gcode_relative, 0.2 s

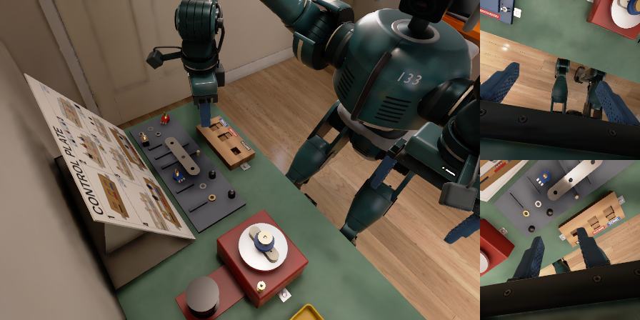R 466 -207 211, -1 -1 -100, -48 -88 1, 48. L 403 223 295, 0 0 -100, 0 -100 0, 110. Base. Camera 762 209 678, -45 -44 -78, -74 67 5

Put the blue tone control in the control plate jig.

T1 G91 G1 X33.4 Y-8.9 Z-37.9 A-0.1 B0.0 C-9.4 S23.5
